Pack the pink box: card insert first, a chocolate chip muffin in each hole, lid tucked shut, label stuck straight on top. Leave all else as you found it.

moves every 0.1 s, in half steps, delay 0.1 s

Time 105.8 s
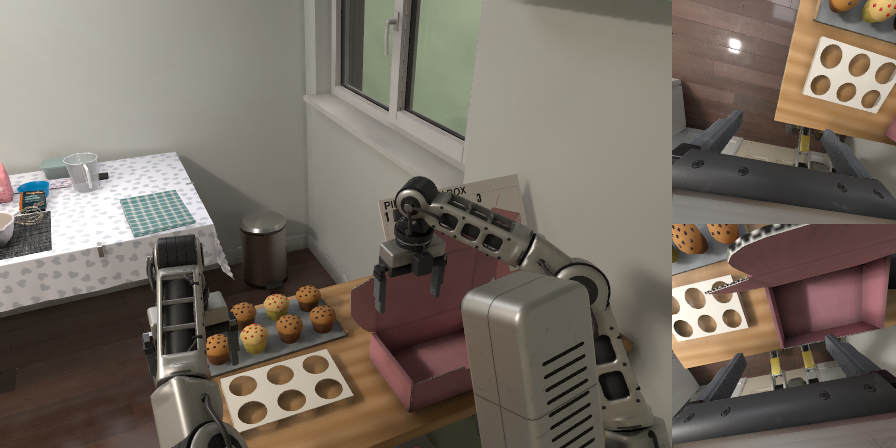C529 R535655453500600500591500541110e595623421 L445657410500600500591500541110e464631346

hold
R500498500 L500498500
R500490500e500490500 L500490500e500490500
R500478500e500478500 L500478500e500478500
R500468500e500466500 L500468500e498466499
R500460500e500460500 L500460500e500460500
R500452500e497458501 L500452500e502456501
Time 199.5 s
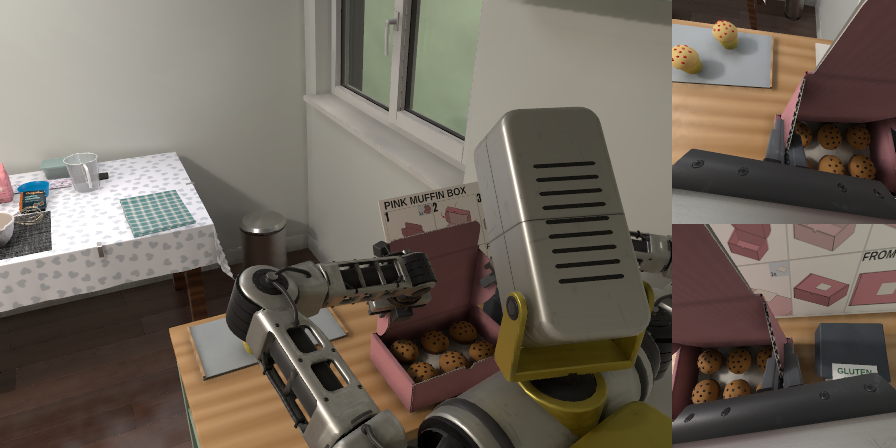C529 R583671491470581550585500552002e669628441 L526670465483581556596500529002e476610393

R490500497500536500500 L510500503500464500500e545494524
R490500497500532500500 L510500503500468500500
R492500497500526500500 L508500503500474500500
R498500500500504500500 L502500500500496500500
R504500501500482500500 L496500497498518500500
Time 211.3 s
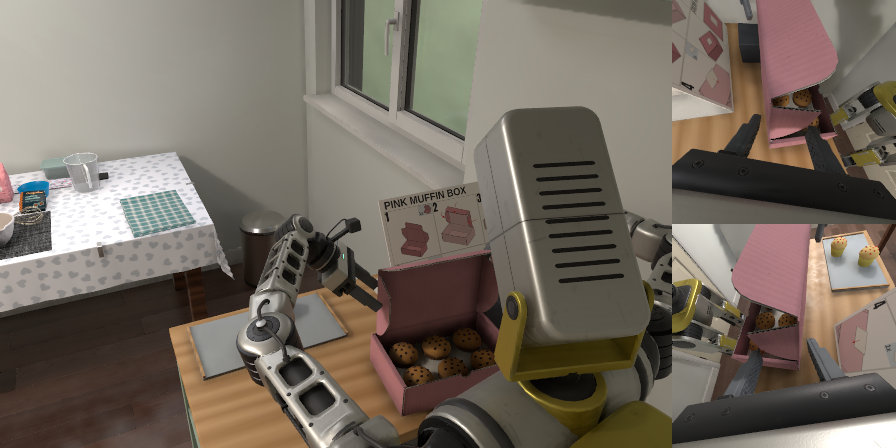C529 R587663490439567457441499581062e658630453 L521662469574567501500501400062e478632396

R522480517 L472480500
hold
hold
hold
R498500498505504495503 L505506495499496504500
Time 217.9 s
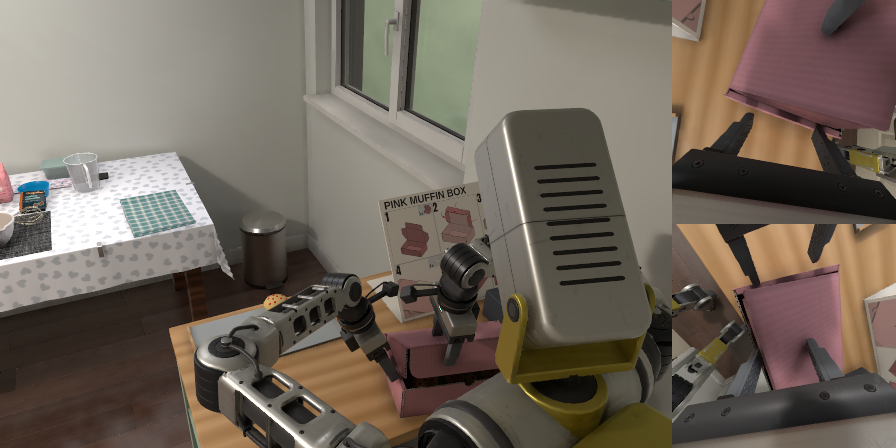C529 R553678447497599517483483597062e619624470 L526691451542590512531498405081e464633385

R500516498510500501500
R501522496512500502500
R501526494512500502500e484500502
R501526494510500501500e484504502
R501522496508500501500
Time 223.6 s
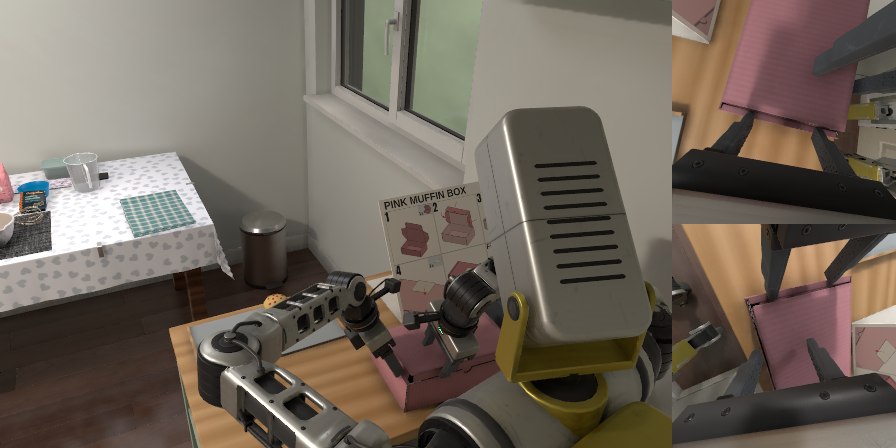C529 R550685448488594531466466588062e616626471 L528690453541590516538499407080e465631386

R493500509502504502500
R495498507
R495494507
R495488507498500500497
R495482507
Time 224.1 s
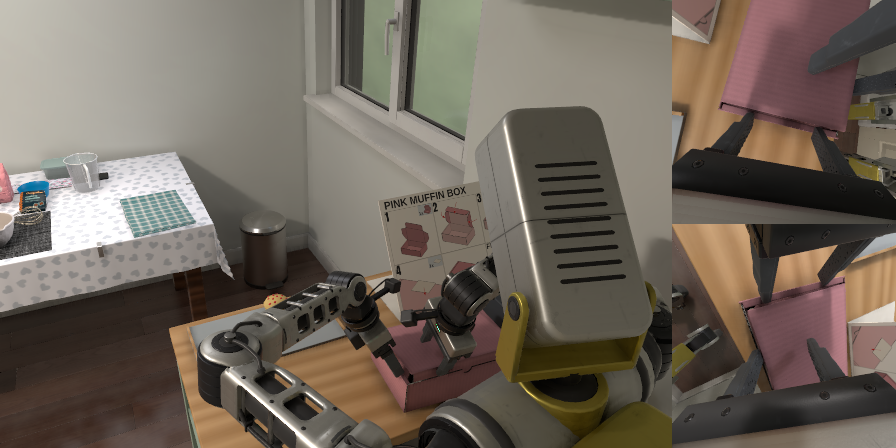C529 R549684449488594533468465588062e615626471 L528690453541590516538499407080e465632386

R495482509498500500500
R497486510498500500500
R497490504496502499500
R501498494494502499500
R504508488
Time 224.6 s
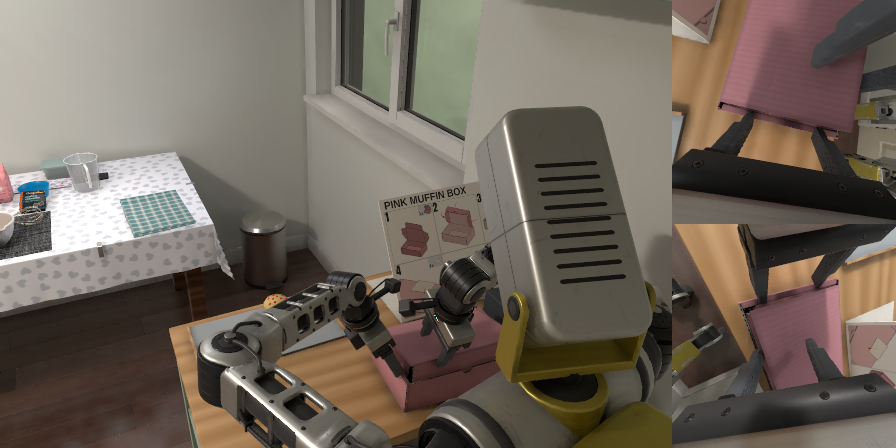C529 R549680449489595530468468589060e616624471 L528690453541590516538499407080e465632386

R506518489 L498532498
R503522494502498500500
R500522502504500501500
R497516506504500501500
hold
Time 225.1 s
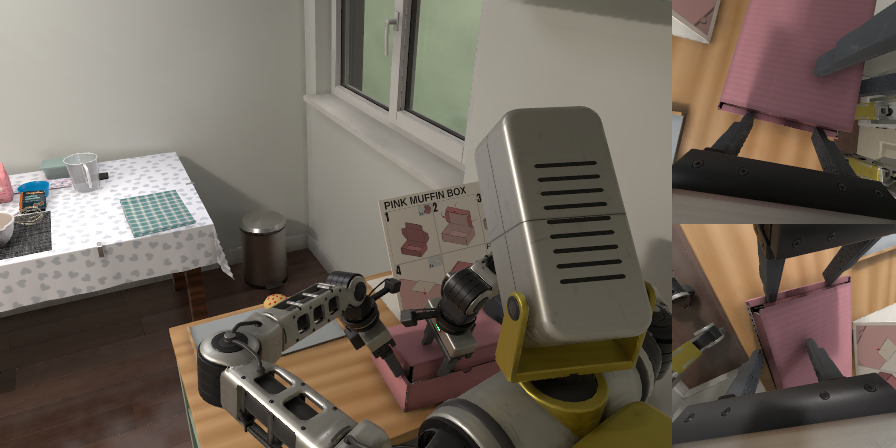C529 R550684447489595530468468589060e615626471 L528690453541590516538499407080e465631386

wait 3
R499502504
hold
R499504504
R499502504
hold
hold
R499502504
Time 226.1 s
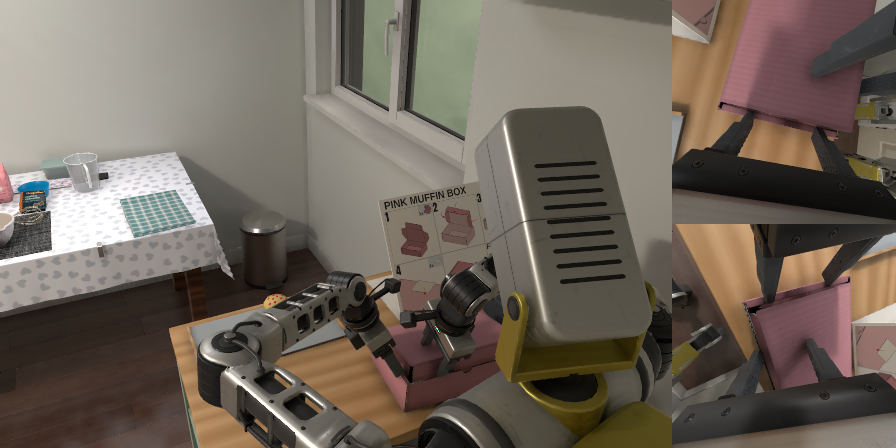C529 R549685448489595531468467589060e615626471 L528690453541590516538499407080e465632386

R499502506500500500497
hold
R497502506502500500497
R497502506
R497502510504500503500
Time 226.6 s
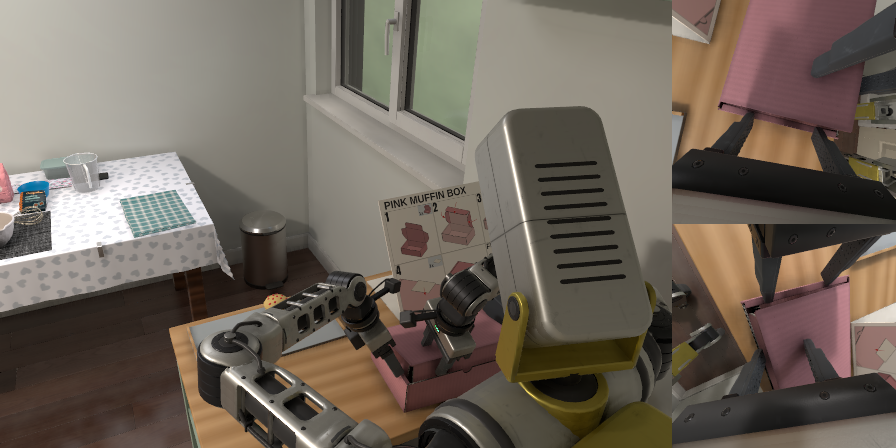C529 R549685448489594532468467589054e615626471 L528690453541590516538499407080e465632386

R496504512
R497504510502500502496
R497502510
R496502512504500501500
hold
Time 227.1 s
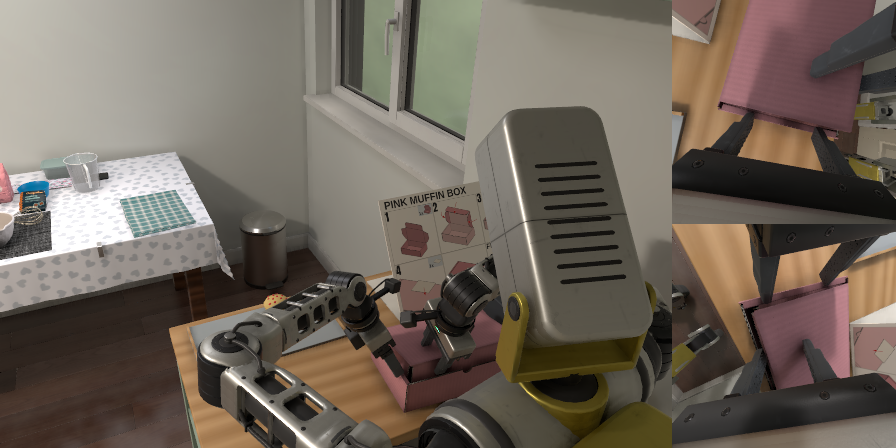C529 R549686449488594532468466588051e616627471 L528690453541590516538499407080e465632386

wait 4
R497502510
R496502512504502503500
R494502513506502503500
R494502513506500503500
hold
hold
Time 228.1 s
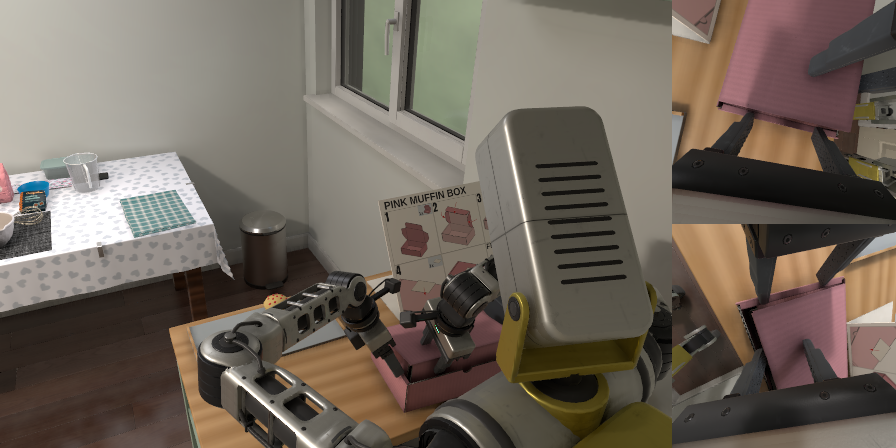C529 R549685450488593534468464587052e615627471 L528690453541590516538499407080e465632386

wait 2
R494502513
hold
R494504513504502501511
R497504508500502500500
R500506498494500499523 L498530498
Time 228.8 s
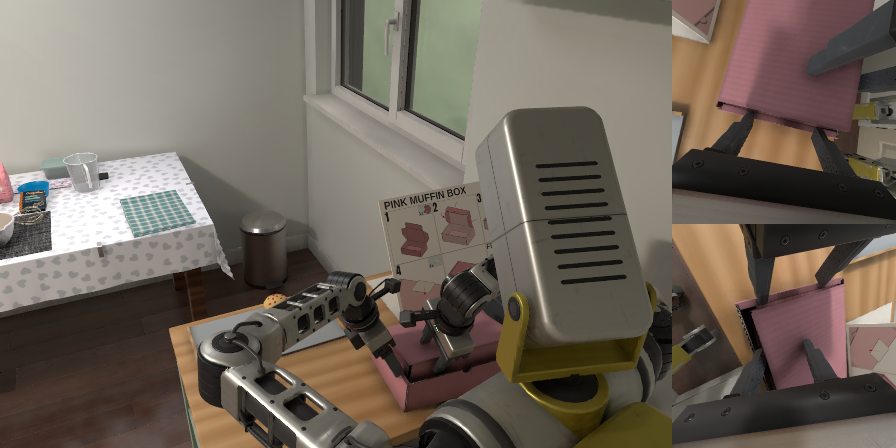C529 R548685450488593535468463587060e615626471 L528690453541590516538499407080e465632386

R504506488488500498500 L496518497
R507508481484500496516 L492502497
R507512477479500493500 L489478494
R507516477477500491500 L483452494
R506518483481500493500 L485446494
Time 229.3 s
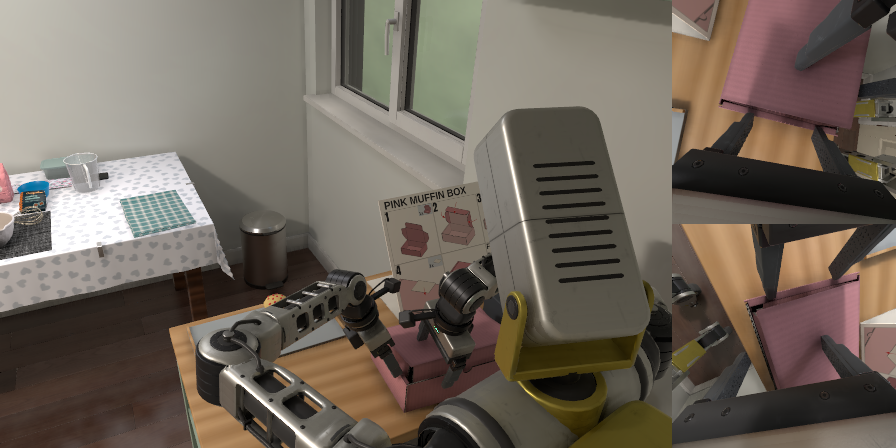C529 R550687447491597523467475591099e616628471 L527689452540591515537499407081e464630385

R503524490485500494500 L488460496
R503524496486500496500e500506498 L494478499
R502520498490500497500
hold
hold
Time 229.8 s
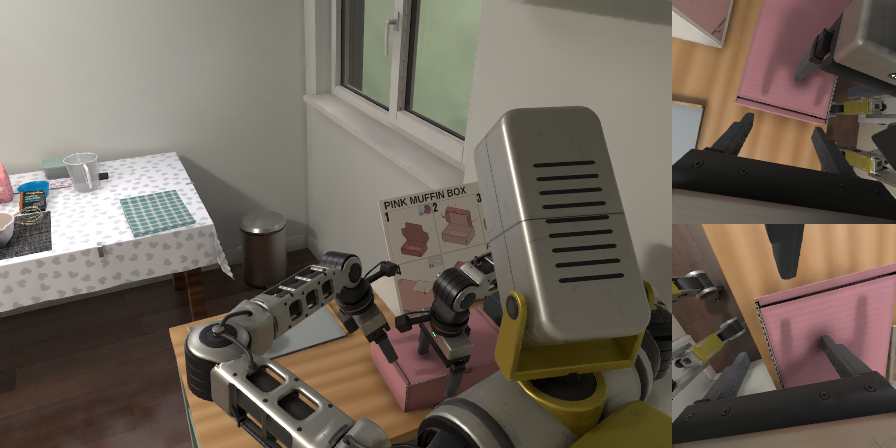C529 R550692445496599510466489594099e617629471 L524680451539591516538500407081e462626383

hold
L500502500
hold
R502506500 L500504500
hold
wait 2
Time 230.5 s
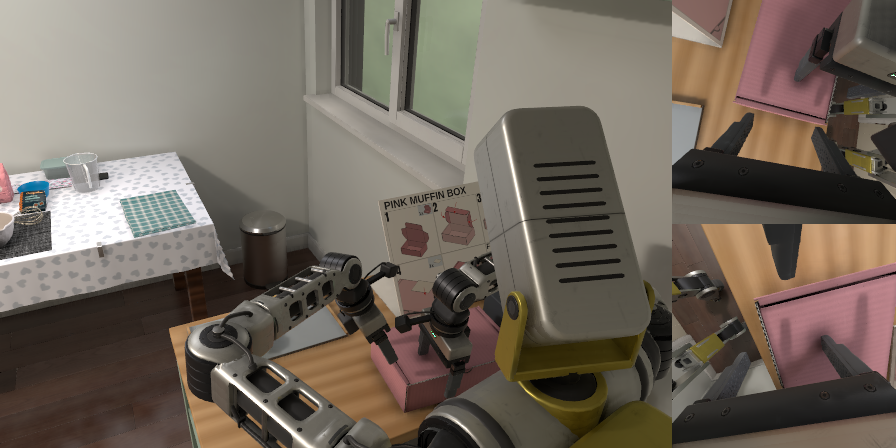C529 R550692445496599511466489593099e617630471 L524680451539591516537500407081e462626383

R502494500
R502482500498500498460
R500460500500500500460
R498446500500500500460
R500452500500500500474
R500468500
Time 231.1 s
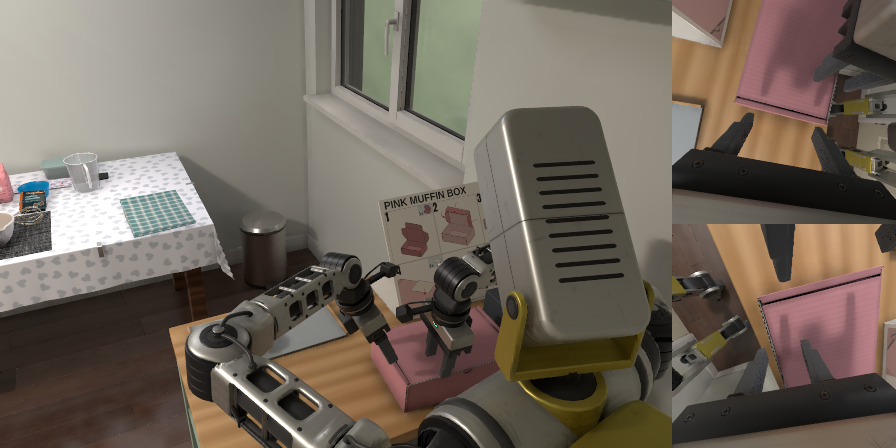C529 R551684444496599510466489594045e617626471 L524680451539591516538500407081e462626383

R500484500
hold
hold
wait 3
R500500498
hold
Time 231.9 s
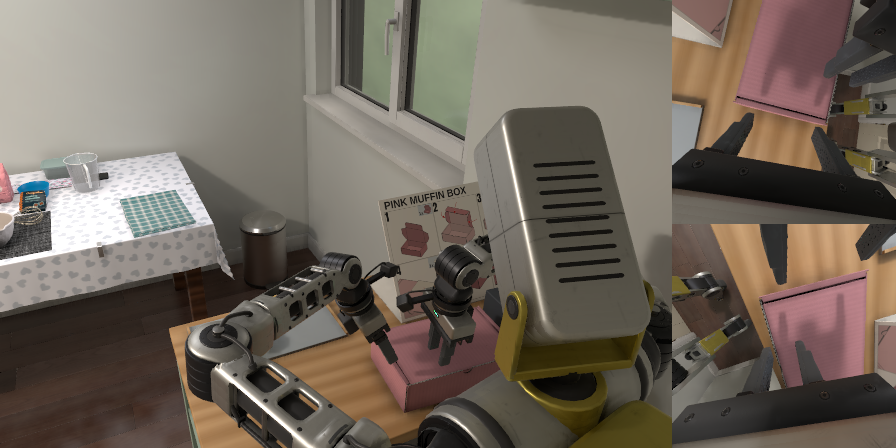C529 R551680444496599510466489594032e617624471 L524680451539591516538500407081e462626383

hold
hold
B498500496
B491500484
B482501467
L504498498 B473501451
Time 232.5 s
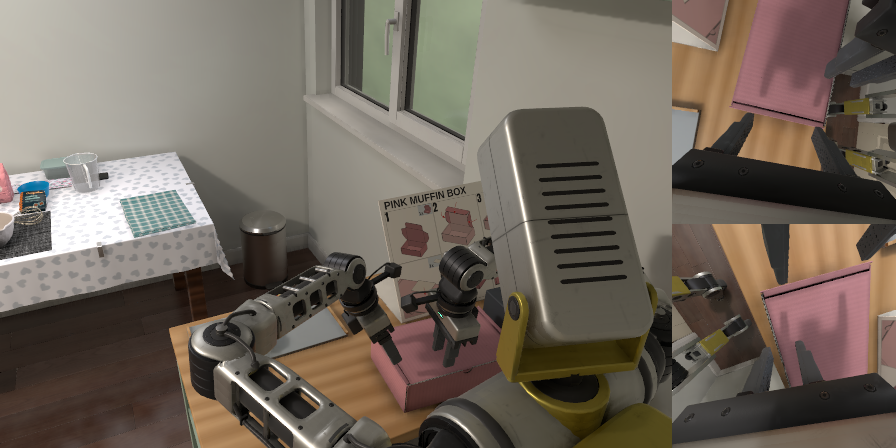C529 R554680443497599510469490595032e620624469 L528680451540591515535500406081e463626384

B467502439
R502500498 B463502434
B463502434
B467502439
B473502449
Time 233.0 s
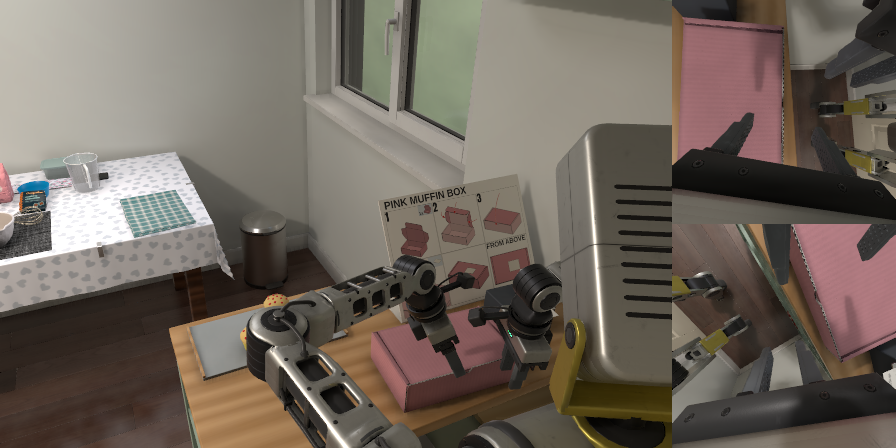C529 R584680428499599511491489599032e652624440 L560680442542591505512500401081e481626391

B480501463
B490500481
hold
R497502505 L497502503
hold
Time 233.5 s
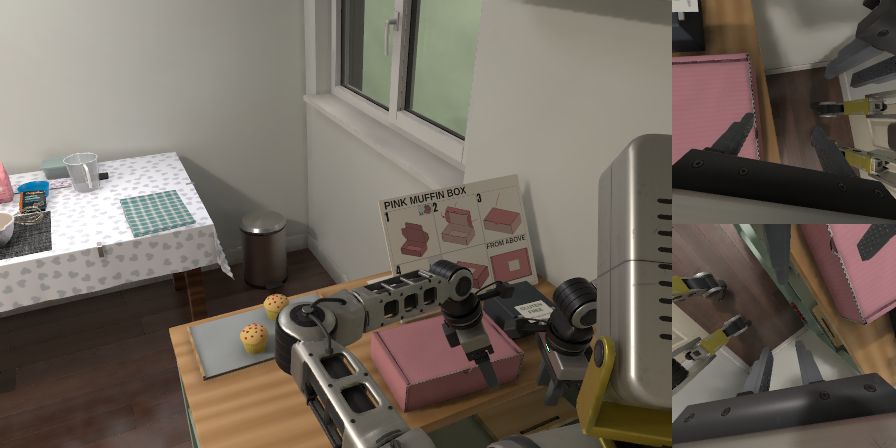C529 R594680421500599511501489599032e666624422 L572680437542591502503500400081e490626394

hold
hold
hold
R500500502 L496500501
R501500512506498501500 L485500505500496500500
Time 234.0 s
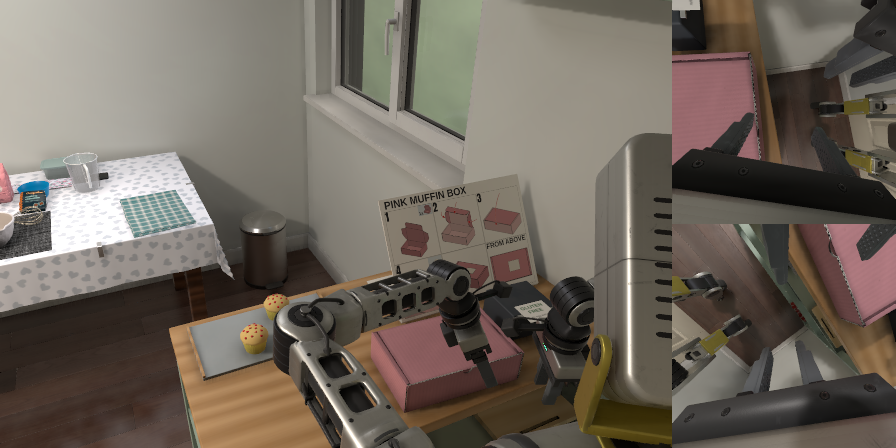C529 R594680421500599511500489599032e665624423 L571680437542591502503500400081e490626394

R500500527513494501500 L468500513500492500500
R499500545521490504500 L442500525500488500500
R499500562530486506500 L419498532500484500500
R499500570534484505500 L408498536500482500500
R499498572534484505500 L406498539500480500500e459500470
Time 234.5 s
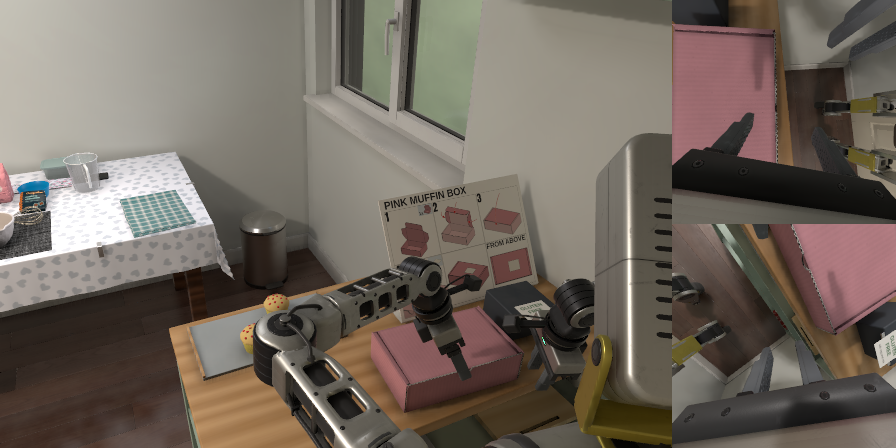C529 R594680430496597525494475597032e668624422 L559680441542591505512500401081e483627390

R497498572534484505500 L404498539500480500500e463496471
R499498570534484507500 L406500537500480500500e468498474
R499498570534484507500 L410508536500480500500e475502479
R499496570534484505500 L419520532500482500500
R498496568534484505500 L447540522
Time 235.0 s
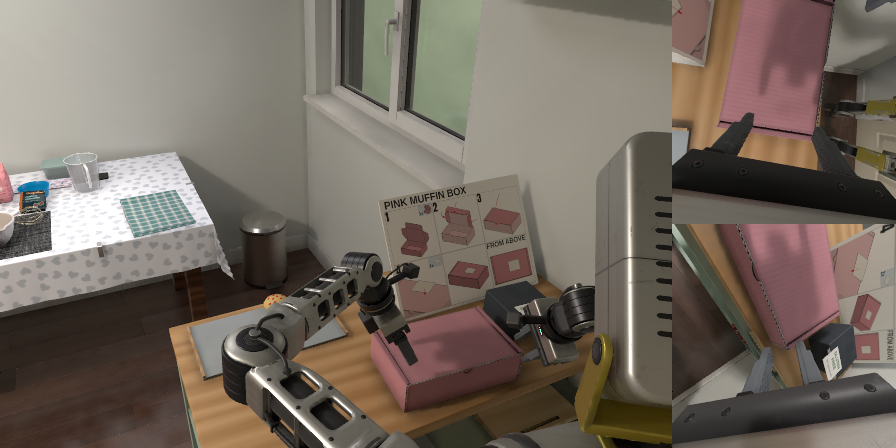C529 R593680451484582555482443580032e673627419 L532681452540590514532500405081e474627383

R498496566532484505500 L479556509500496500500
R499498551526488505500 L498552500
R499498533517492504500 L502534500
R497498515509496502500 L502520500
R499500506 L500522498
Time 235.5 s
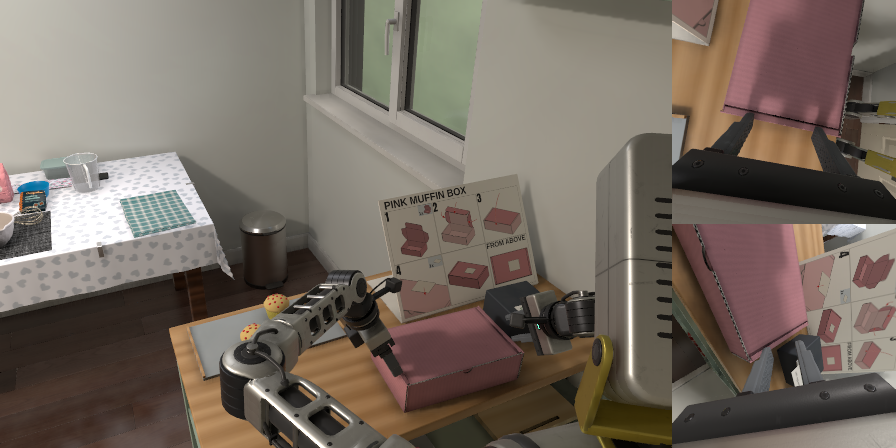C529 R592679464474567569476426563032e677630416 L528690453541590515535500406080e473633381

L500524498
hold
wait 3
R499502504
hold
R498502502500500500500
